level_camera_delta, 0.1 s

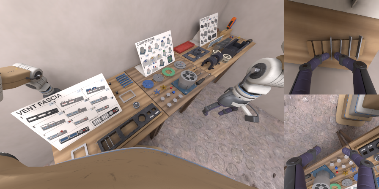R 322 394 179, 0 100 0, -100 0 -1, 50, tips 0 -34 146, 0 33 147. L -568 597 354, -6 100 4, -65 0 -76, 9, tips 0 13 146, 0 -13 146. Base. Camera 647, 0 81 58, 100 0 0

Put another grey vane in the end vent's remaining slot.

R500500500500500500499t500500500i500500500 L501507501501501501501t500499500i500500500 B500500500
